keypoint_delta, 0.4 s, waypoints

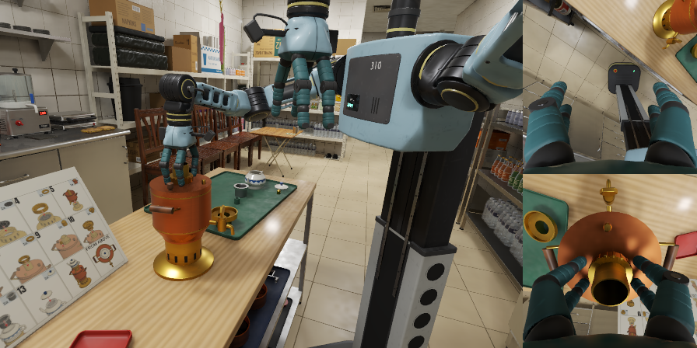R -199 245 716, -1 100 0, -18 0 -98, 61, tips 18 -39 131, 19 39 131, -19 39 131, -19 -39 131. L 62 46 461, 0 100 0, -24 0 97, 112, tips 19 66 131, 19 -66 131, -19 -66 131, -19 66 131. Base. Camera 510, 1 31 95, 100 -5 0

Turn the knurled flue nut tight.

R500494500470500495530500505t500500500i500500500m500500500r500501500 L500500501 B500500500
